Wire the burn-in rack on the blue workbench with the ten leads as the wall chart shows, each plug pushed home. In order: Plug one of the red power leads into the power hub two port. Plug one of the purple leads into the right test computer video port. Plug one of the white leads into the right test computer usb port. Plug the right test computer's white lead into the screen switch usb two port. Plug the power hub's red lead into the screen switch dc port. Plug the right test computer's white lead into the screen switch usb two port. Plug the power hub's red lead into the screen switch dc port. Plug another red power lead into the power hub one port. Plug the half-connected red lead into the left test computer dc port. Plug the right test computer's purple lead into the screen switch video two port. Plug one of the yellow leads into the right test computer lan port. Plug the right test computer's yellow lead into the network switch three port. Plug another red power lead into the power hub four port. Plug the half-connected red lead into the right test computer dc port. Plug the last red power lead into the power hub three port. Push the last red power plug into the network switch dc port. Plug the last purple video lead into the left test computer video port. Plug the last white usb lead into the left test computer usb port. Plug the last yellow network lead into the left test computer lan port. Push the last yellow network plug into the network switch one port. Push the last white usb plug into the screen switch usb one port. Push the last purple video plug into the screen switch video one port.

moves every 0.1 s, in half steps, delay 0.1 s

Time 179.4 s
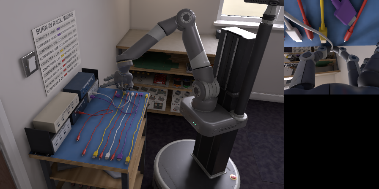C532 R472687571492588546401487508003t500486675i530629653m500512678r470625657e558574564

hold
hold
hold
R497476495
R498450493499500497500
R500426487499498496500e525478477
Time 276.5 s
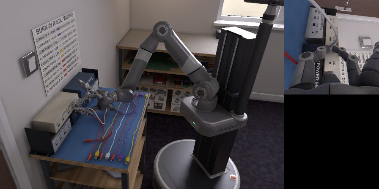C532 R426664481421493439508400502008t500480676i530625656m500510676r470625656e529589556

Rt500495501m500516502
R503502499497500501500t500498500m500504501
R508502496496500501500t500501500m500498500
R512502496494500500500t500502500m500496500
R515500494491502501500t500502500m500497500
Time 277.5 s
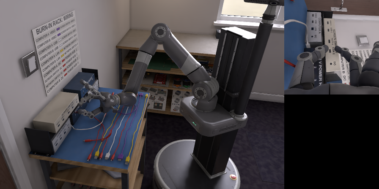C532 R430664479421486441509401511018t500478676i530625657m500519678r470625657e527593559

hold
hold
Rt500505500m500496500
hold
Rt500505500m500496500
Rt500505500m500495500
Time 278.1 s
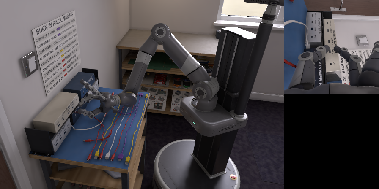C532 R430664479421486441509401511009t500483676i530625657m500515678r470625657e527593559

Rt500505500
Rt500505500m500495500
Rt500505500m500495500
Rt500505500m500495500
R497500501t500503499m500496499r500499501
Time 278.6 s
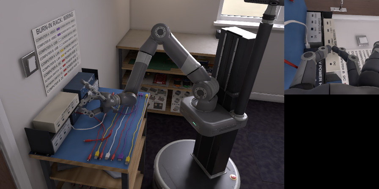C532 R430664479421486441509401511000t500489676i530625657m500510678r470625657e527593559

R491500501t500514493i500495504m500479489r500495504
R487500502t500512494i500493506m500481491r500493506
R487500502t500506498i500493506m500491497r500493506
R487500502t500502499i500492506m500497499r500492506
R487500502t500501499i500492506r500492506
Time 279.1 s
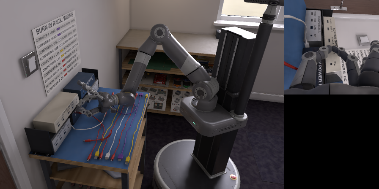C532 R427664480421486441509401511000t500490676i530617663m500509678r470617664e526594559

R489500501i500492505m500497498r500492505
Ri500494504r500494504
Ri500497502r500497502
Ri500500501r500500501
Ri500501499r500501499
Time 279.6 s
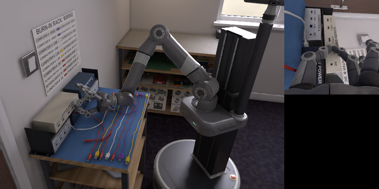C532 R425664480421486441509401511000t500489675i530609669m500509678r470610669e525594559

hold
R503500499i500501499m500497499r500503498
Ri500501499r500501499
hold
Rr500499500
hold
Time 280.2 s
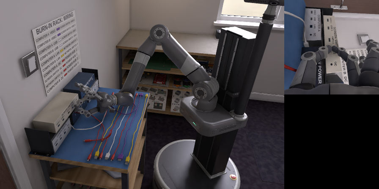C532 R426664480421486441509401511000t500489675i530610668m500509678r470611667e525594559

hold
Rt500500499i500501499m500498499r500501500
Rt500493500i500506496m500506500r500506496
Rt500484501i500512491m500515501r500511492
Rt500482501i500513490m500518501r500512490
Ri500508494
Rt500493500i500504497m500506500
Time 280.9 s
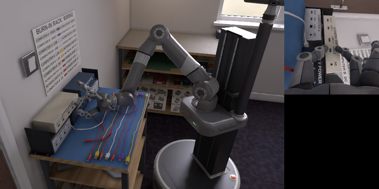C532 R426664480421486441510401511030t500473676i530623658m500526678r470623658e525594559

Ri500502499
hold
R507500504
R518500516t500501500m500499500
R532500525
R542498531
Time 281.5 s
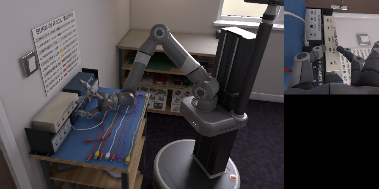C532 R428664482421486441509401511033t500471676i530625657m500527678r470624657e528593561

R551496532501500498500
R555490531505500497500
R553476526510500495500
R543460516518500491500e587424474
R533450509525500489500e602418458
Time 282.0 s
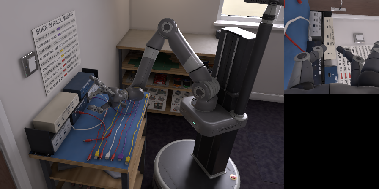C532 R442661490420492441506400505032t500471676i530625657m500526678r470625657e543580560

R525456508523500489500e593426442
R518466504518500491500
R508482503510500495500
R502494501
hold
